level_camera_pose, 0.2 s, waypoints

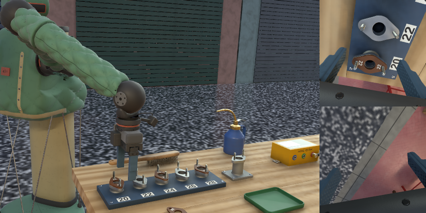R -779 122 1266, 0 100 0, 94 0 -34, 110. L -81 382 880, -3 100 -1, 43 0 -90, 85. Camera 454, 1 22 98, 100 -4 0
R305531566500600500594500466110 L480595470497600499543500410085

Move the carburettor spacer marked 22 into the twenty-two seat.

R305531567500600500594500466110 L474599467499600500543500410085
